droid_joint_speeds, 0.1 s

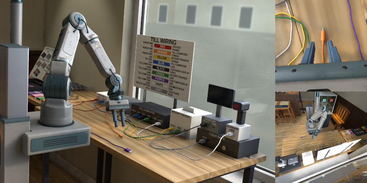R joints -54 39 -55 137 9 25 96, 377 -60 878, -8 -46 -89, -99 17 0, 28. Torso joints 520. Base. Camera -694 -1531 1410, 61 77 -19, 79 -61 7

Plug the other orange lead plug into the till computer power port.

[-0.03, 0.02, -0.03, 0.04, 0.00, -0.03, 0.00, 0.75, 0.000, 0.000, 0.000, 0.00]
